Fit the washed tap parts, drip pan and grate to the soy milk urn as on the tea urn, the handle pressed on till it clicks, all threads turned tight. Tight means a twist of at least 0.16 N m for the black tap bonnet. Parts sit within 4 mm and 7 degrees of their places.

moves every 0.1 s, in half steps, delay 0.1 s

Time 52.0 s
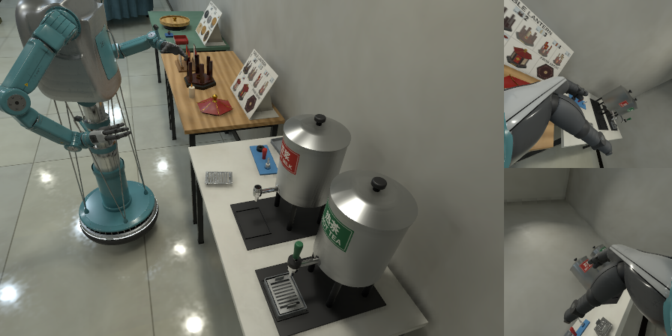C539 R387693534585487552546468417096t515488623i521606624m504606625e308652504 L415666671519500402404477482096t515512623i521394624m504394625e314680698

hold
B501498499
B505494497
B509488493
B514482490
B518477487
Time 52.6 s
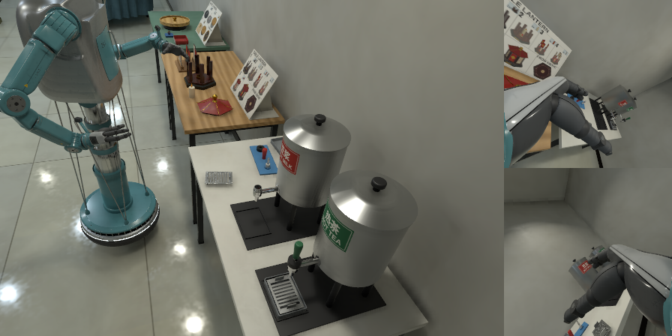C539 R390693529586487550544468416096t515488623i521606624m504606625e310652499 L420666665517500401404477484096t515512623i521394624m504394625e320680693

B522472484
B526466481
B529461479
B532457477
B534454475
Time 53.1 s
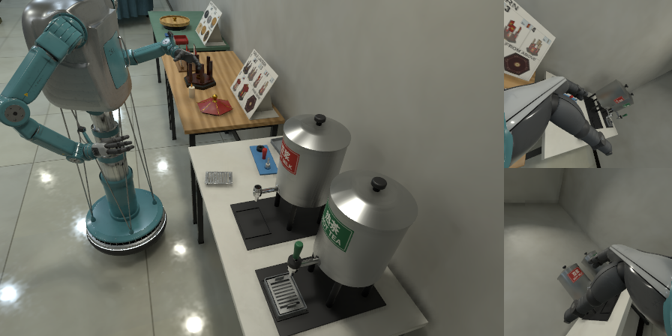C539 R400693506589487544538468413096t515488623i521606624m504606625e318652483 L441666639509500400403477491096t515512623i521394624m504394625e343680675

B536451473
B538449471
B540447470
B541445470
B542444469
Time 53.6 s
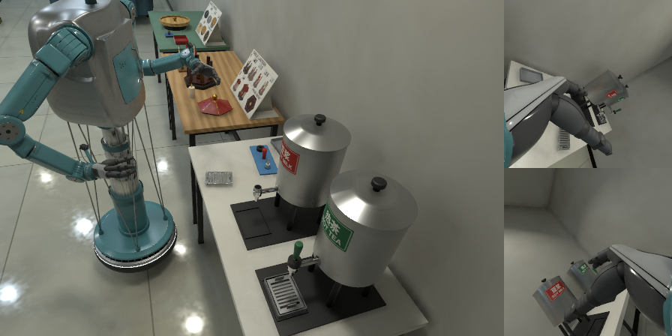C539 R412693471593487533528468409096t515488623i521606624m504606625e328652457 L467666599498500400403477502096t515512623i521394624m504394625e374680645

B541444469
B541445470
B540447471
B538448471
B536451472
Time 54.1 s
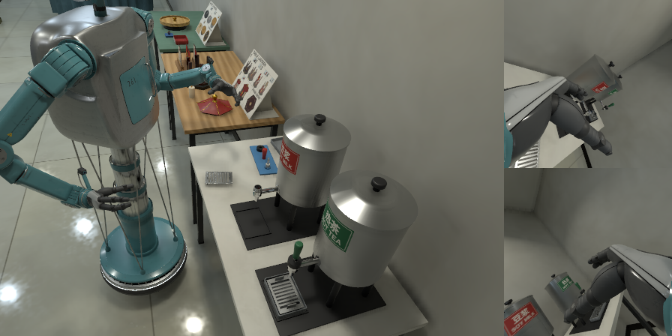C539 R420693433597487522517468407096t515488623i521606624m504606625e334652429 L490666554486500401404477513096t515512623i521394624m504394625e402680611

B534454474
B532458477
B529462479
B526466481
B522471484
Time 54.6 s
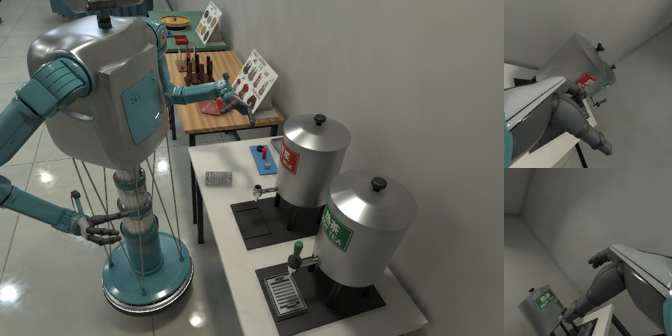C539 R422693404598487513509468406096t515488623i521606624m504606625e337652407 L503666518477500403405477522096t515512623i521394624m504394625e421680583

B518477487
B514483490
B509488493
B504494497
hold
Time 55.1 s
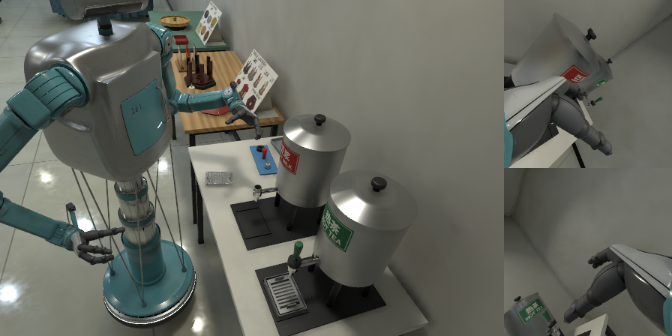C539 R423693392599487510505468405096t515488623i521606624m504606625e338652400 L507666504474500403406477525096t515512623i521394624m504394625e427680572

hold
hold
hold
hold
hold
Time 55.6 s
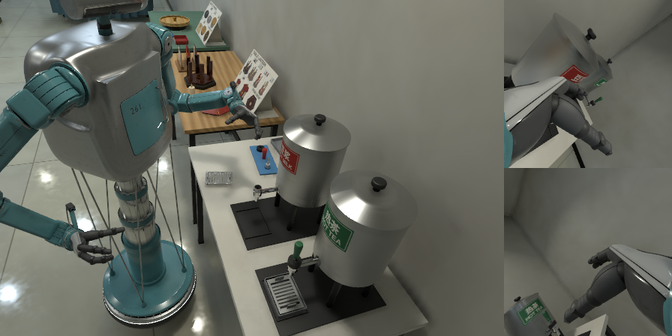C539 R423693393599487510505468405096t515488623i521606624m504606625e338652399 L507666504474500403406477525096t515512623i521394624m504394625e427680572

hold
hold
Li499500500m500507500
Li497500500m500533494
Li495500500m501555473
Li495500500m502550457
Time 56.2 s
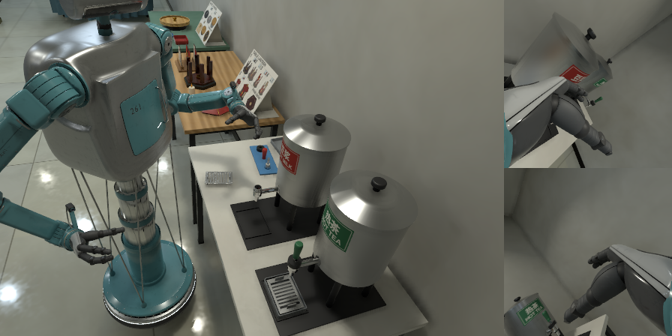C539 R423693393599487510505468405096t515488623i521606624m504606625e338652399 L507666504474500403406477525091t515512623i519394624m504418622e427680571

Lm502526461
Lm501508479
Lm500502493
Lm500501495
Lm500500496
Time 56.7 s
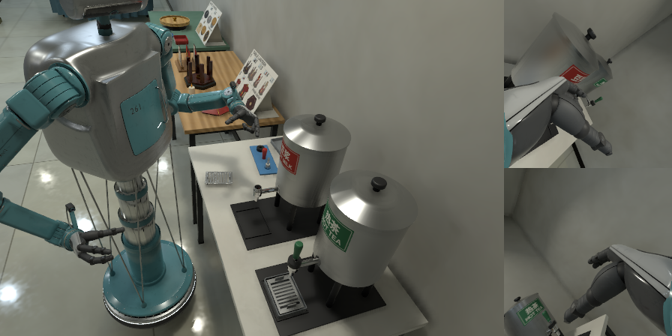C539 R423693393599487510505468405096t515488623i521606624m504606625e338652399 L507666504474500403406477525072t515512623i515395624m506457578e427680572

hold
hold
hold
L512506513505498505500t500497501i500508502
L524514529511494511500t500492502i500514502
L536520542517490518500t500489501i500516501
